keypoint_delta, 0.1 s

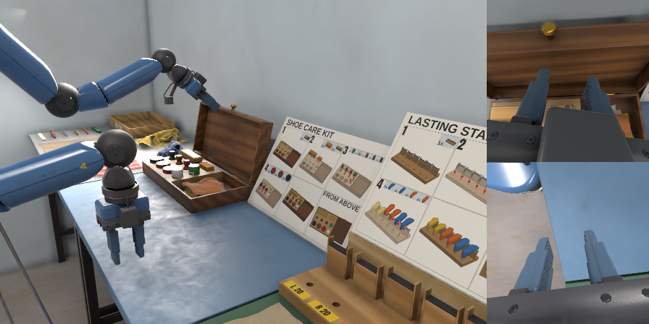R -240 448 767, 1 100 0, 84 -1 55, 39. L -105 258 1424, 63 67 38, 36 18 -91, 44. Base. Camera 548, 0 31 95, 100 0 0

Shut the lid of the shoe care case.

R500500500 L509493518510490506498500502 B500500500
